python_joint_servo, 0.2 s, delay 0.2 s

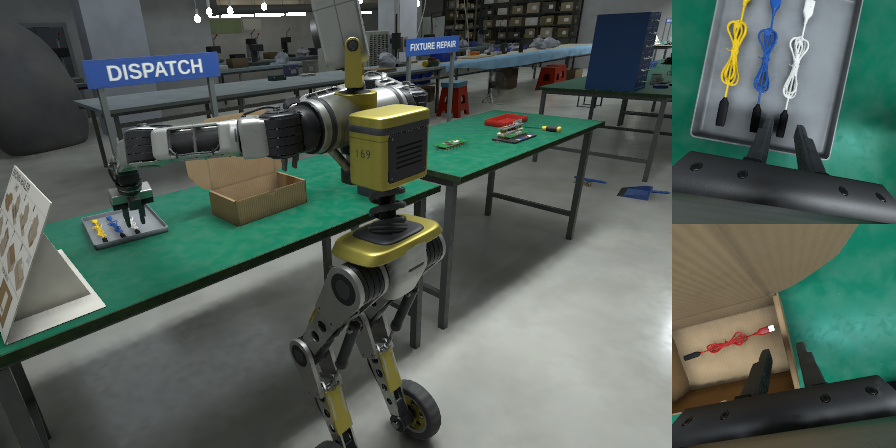R joints 96 34 -103 99 80 -74 67, 500 -125 124, 24 0 -97, 0 -100 0, 34. L joints 86 48 -108 60 98 -51 2, 604 392 49, 34 -5 -94, -14 -99 0, 30. Torso joints 381. Base. Camera -732 777 552, 68 -61 -40, -68 -73 -4
right.servo_j([1.671, 0.588, -1.796, 1.720, 1.400, -1.292, 1.174])
right.gripper.move(0.034)
left.servo_j([1.505, 0.846, -1.878, 1.043, 1.705, -0.890, 0.041])
left.gripper.move(0.030)
torso.move(0.381)
base.move(0.000, 0.000, 0.000)

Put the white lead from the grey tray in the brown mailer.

left.servo_j([1.413, 0.789, -1.841, 0.919, 1.745, -0.850, -0.063])
